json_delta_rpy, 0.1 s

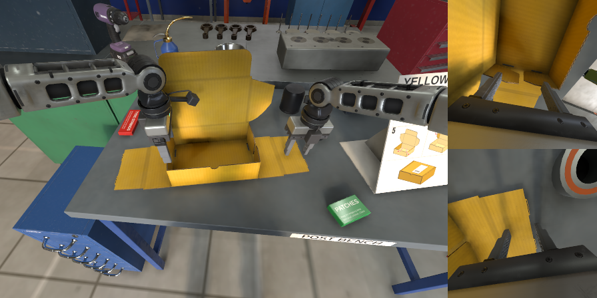R 530 -226 16, -1 8 -100, 11 -99 -8, 50. L 489 152 84, 0 0 -100, -99 -11 0, 82. Base. Head 0 49. Camera 116 0 498, 66 0 -75, 0 -100 0

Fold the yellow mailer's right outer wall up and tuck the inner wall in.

{"right": {"position": {"x": 0.1, "y": 4.1, "z": 0.6}}, "left": {"grip": 0.76}}
